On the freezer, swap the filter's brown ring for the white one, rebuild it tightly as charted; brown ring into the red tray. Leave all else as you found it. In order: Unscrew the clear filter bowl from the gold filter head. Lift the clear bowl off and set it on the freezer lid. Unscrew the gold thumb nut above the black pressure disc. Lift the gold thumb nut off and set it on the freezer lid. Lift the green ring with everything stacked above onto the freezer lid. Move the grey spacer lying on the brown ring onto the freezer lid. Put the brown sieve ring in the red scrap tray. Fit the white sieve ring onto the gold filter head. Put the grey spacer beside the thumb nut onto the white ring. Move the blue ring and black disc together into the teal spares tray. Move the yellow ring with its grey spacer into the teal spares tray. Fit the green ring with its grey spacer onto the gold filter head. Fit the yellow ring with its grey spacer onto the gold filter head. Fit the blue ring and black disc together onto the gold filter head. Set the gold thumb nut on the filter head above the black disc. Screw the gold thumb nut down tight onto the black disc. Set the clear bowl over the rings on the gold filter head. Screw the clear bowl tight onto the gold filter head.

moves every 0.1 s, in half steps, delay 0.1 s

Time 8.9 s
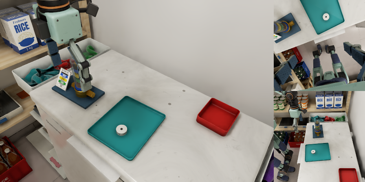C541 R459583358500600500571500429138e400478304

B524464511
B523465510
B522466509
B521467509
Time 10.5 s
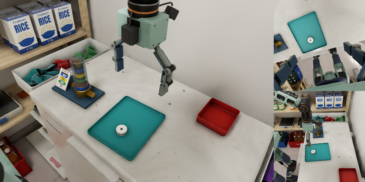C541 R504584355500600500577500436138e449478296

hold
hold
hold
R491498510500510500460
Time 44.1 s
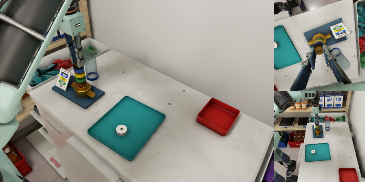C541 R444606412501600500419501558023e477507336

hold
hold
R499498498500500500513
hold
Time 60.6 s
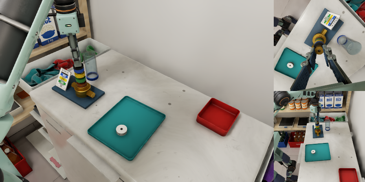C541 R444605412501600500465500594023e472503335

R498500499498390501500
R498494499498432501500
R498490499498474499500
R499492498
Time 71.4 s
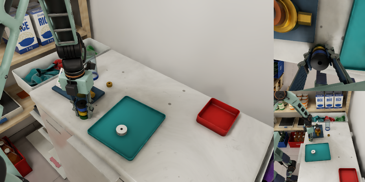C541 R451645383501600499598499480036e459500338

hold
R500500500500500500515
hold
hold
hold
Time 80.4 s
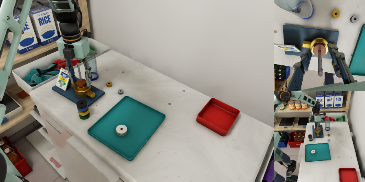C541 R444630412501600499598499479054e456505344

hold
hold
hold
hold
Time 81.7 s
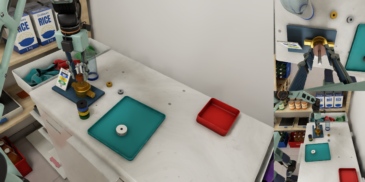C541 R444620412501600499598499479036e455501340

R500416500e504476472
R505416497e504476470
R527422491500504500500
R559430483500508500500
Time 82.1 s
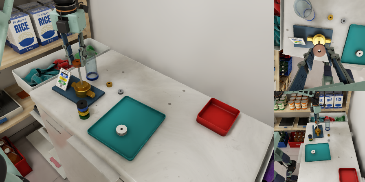C541 R444603412501600499598499479036e455495333

R586458476499510502500
R603490475498510499500
R607510474498510499500
R609514473500510500500
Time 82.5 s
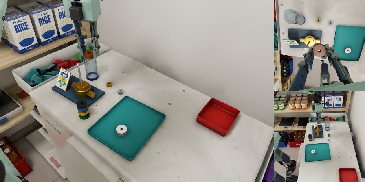C541 R461593408500600500596499472036e459491326

R610516471500512500500
R609518473501512498500
R605522475501510498500
R605524475501510498500
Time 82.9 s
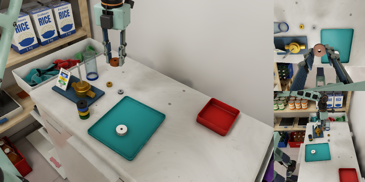C541 R485597402500600500593500464036e467492323

R605528473500510500500
R608530472500510500500
R605530473501512498500
R603530473501512498500
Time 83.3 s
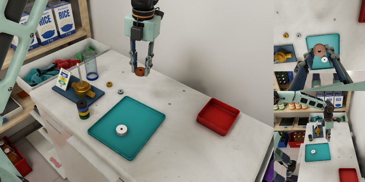C541 R508603396500600500591500458036e476496322

R603532473501510498500
R605534475501510498500
R603536475501510498500
R601538474500510500500
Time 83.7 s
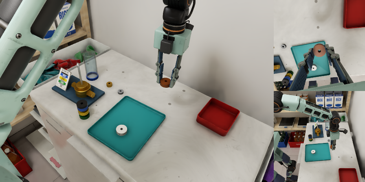C541 R530610390500600500587499450036e486503323

R601538474501512498500e556552499
R603540475501512498500
R601542474501510498500
R601544474501510498500
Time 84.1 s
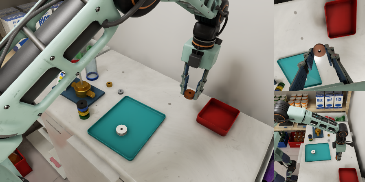C541 R552618384500600499582499443036e498514323

R596546477501510498500
R589548477501510498500
R563542484501508498500
R536530491
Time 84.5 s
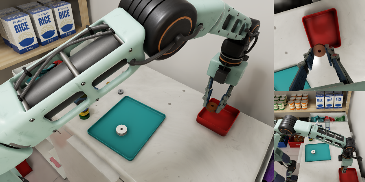C541 R572628379500600499578499437036e509532324

R515514498501502498500
hold
R500500500
hold
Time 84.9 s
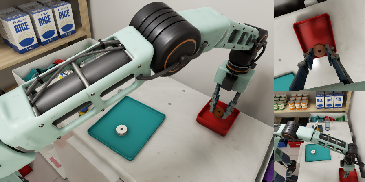C541 R577632378501600499576499436036e511537324

hold
R499510504
R500522506
R500538506
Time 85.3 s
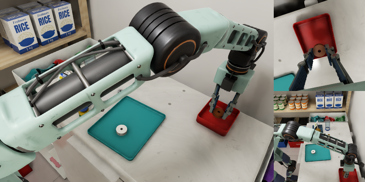C541 R577634378501600499576499436036e511538324

R501548504500498500500
R499546502
R501532502
R502520501
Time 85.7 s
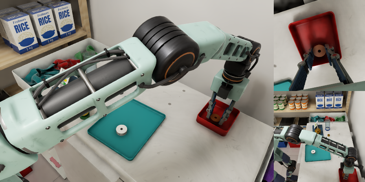C541 R577643379500600499577499436036e513544326

R500514500
hold
hold
hold
R500502500500500500511
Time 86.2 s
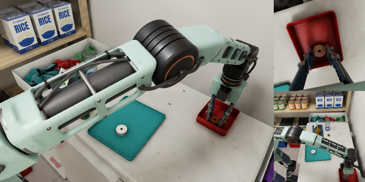C541 R577645379501600499577499436036e513545326

hold
hold
hold
hold
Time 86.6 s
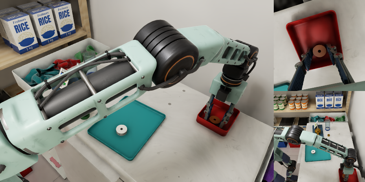C541 R577645379501600499577499436047e513545326

R500490500
R500478500
R501460498
R494448498500500500507
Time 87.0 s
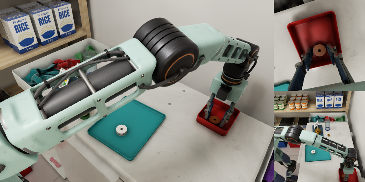C541 R577643379501600499577499436047e513544326

R462448494500494500500
R427458488500488500500
R403470483500484500500
R395482481499484502500
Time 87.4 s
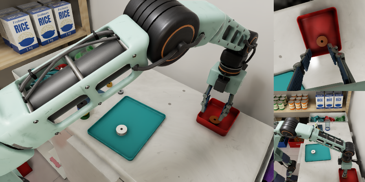C541 R570633378501600500580499440054e508529323

R393492480499484502500
R393496480498484501500
R395498481498484501500
R395500483499484504500
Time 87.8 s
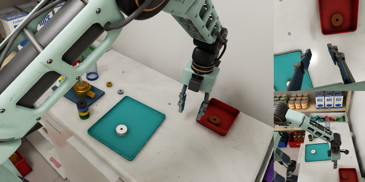C541 R547630373502600500586498450054e497510319

R395502481499484504500
R393504480499484502500e463460485
R395506483498484501500
R397508482498484501500
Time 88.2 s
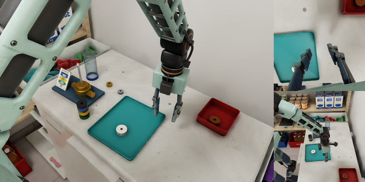C541 R524630370501600500592499461054e488500316

R397510483499484502500
R395512481499484502500
R401520483499484502500
R411526485499486502500
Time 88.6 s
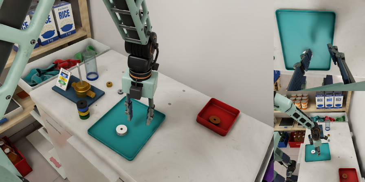C541 R501632366501600500596499472054e478493315

R443530490499492502500
R476530495499496502500
R496520499
R500506500
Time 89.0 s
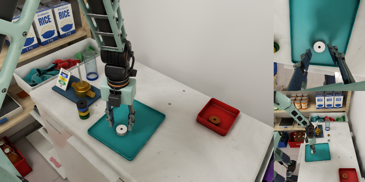C541 R488638364501600500598499479054e475493319

hold
hold
R501510502
R503522505
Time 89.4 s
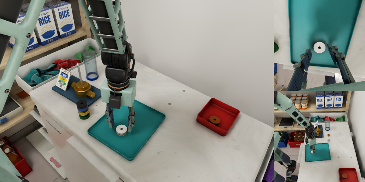C541 R488639364500600500598499479054e475494319

R503526505
R501524502
R500514500
R500504500
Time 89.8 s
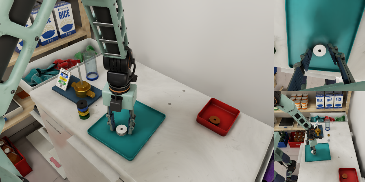C541 R489644364500600499598500479054e477497323

hold
R500500500500500500472
hold
hold
hold
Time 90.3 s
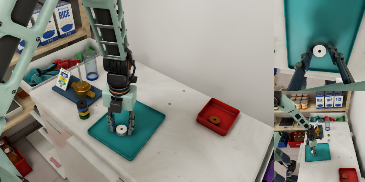C541 R489644364500600499598500479046e477497323

hold
hold
hold
hold
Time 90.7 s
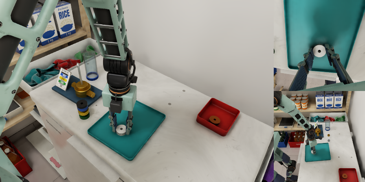C541 R489644364500600499598500479036e477497323

R500486500
R498470501
R489446511
R476428525
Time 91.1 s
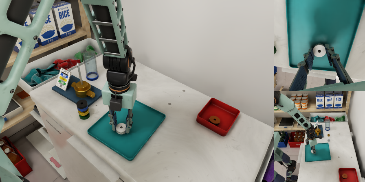C541 R488641364500600500598499479036e476495321

R464420538
R454426547
R448432554
R445436557
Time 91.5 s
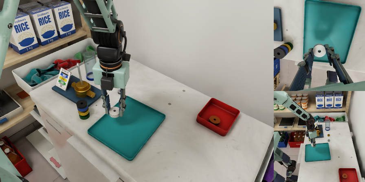C541 R481625372501600500598499479036e468489316

R443438561
R441442562
R441446562
R440448564
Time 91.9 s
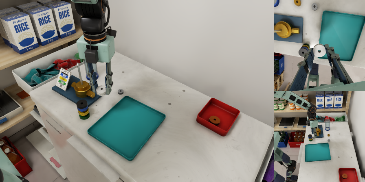C541 R469612385501600499598499479036e461487317

R440452564
R438454566
R436460567
R437470568
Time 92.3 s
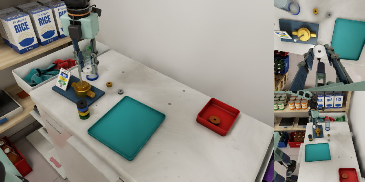C541 R456601399501600499598499479036e457489322

R447492556
R461514541
R480524521
R494524507
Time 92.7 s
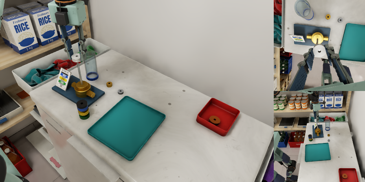C541 R445599411501600499598499479036e454494331

R500514500
hold
hold
hold
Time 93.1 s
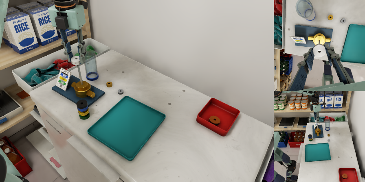C541 R444602412500600499598499479036e454495333

R500502500
R500506500
R500510500
R500510500
R500510500
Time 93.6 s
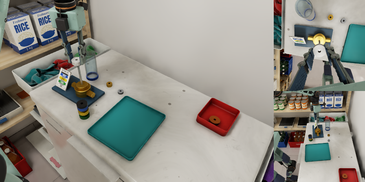C541 R444603412500600499598499479036e454495333

R500510500
R500512500e507506504
R500510500e507506504
R500510500e503504503
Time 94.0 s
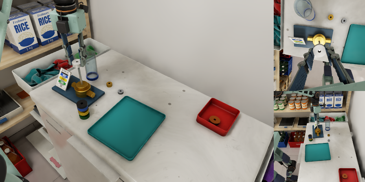C541 R444606412501600499598499479036e455496334

R500508500e501502502
R500506500e501502502
R500506500
hold
R500500500
hold
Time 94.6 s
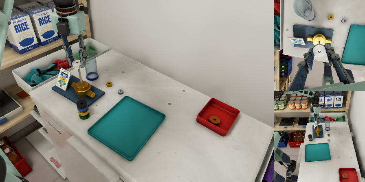C541 R444607412501600500598499479036e455497335

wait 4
R499502502
hold
R498504501
R498504499
R499504498
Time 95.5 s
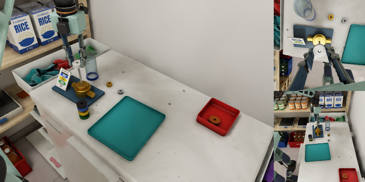C541 R444607412501600499598499479036e455497335

hold
R499504496
R501504496
R503506497
R502506499
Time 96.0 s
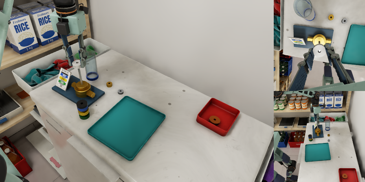C541 R444607412501600500598499479036e455496334

R502506501
hold
hold
R500508500
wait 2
R500524500
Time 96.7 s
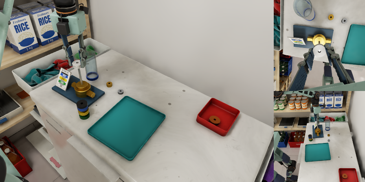C541 R444607412501600500598499479036e455497335

R500544500
R500574500
R500606500
R500594500
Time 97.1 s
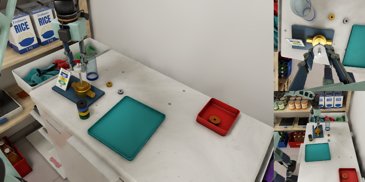C541 R444616412501600500598499479036e456498337

R499566498
R498546499
R500530500
R500512500
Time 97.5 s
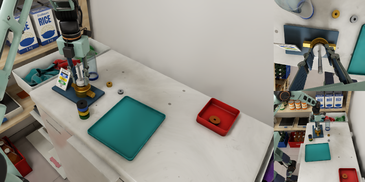C541 R444629412501600499598499479036e456505343

hold
hold
R500500500500500500515
hold
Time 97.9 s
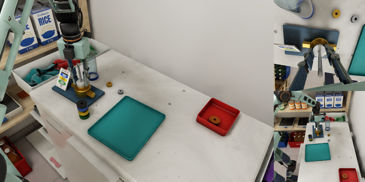C541 R444630412500600499598500479037e457506344

hold
hold
R500498500
R500492500
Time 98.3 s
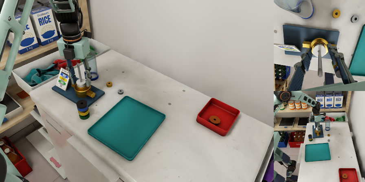C541 R444630412500600499598500479051e457505344

R500484500
R500472500
R510472517
R528480549
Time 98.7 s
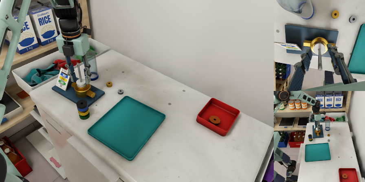C541 R444625412500600499598499479051e456504343

R554494561
R574504548
R588512527501500498489
R591518509
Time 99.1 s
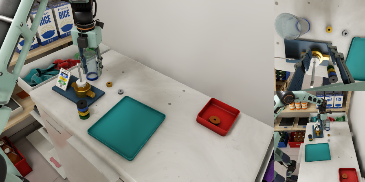C541 R457624423500600499598499479051e461510347

R590526496
R589534486
R581544479
R564554479
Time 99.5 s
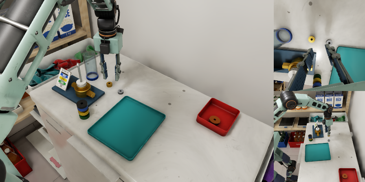C541 R476631422501600499598499479040e469514347

R541550487
R518540495
R504524499
R500510500500500500500
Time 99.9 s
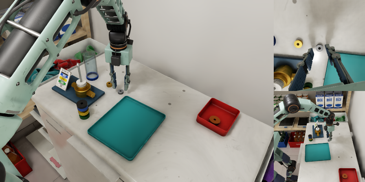C541 R484641419501600499598499479040e475519348

hold
hold
hold
R499508498
R499518498
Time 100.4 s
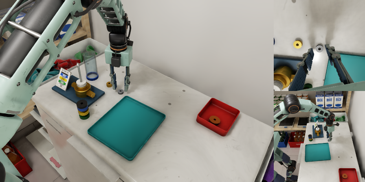C541 R484641419501600499598499479040e475520348

R499522498e510512503
R500520500
R502512501
hold
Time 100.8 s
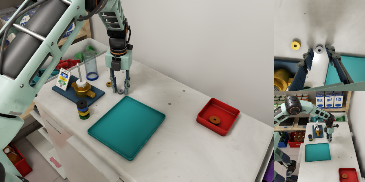C541 R484646418501600499598499479040e476522349

hold
R498500499500500500473
hold
hold
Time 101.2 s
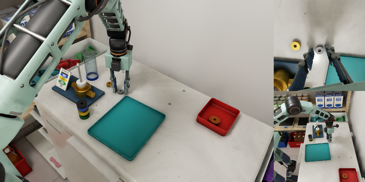C541 R484646419501600499598499479033e476522349

hold
hold
hold
hold
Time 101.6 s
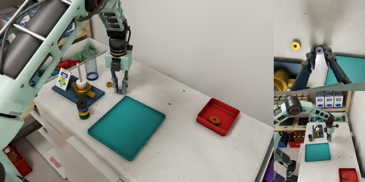C541 R483646419501600499598499479023e476522349

hold
R500486500
R500468500
R496436499
R490412497
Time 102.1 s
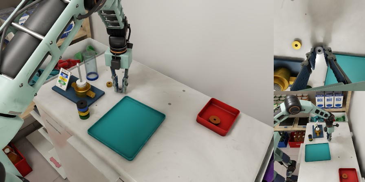C541 R484643419501600499598499479023e476520348

R481396495
R467396493
R452398493
R441404490
